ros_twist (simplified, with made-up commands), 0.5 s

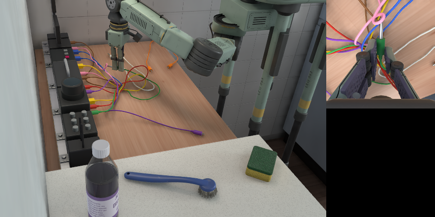R 650 -38 92, -1 -1 -100, -59 -81 1, 12. Base. Camera 931 1130 714, -31 -77 -56, -94 33 7

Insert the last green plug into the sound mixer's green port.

twist: {linear: {x: 0.063, y: 0.219, z: 0.000}, angular: {x: 0.02, y: -0.01, z: 0.57}}
gripper: {position: 0.000}
cmd_vel: {linear: {x: 0.000, y: 0.000}, angular: {z: 0.000}}
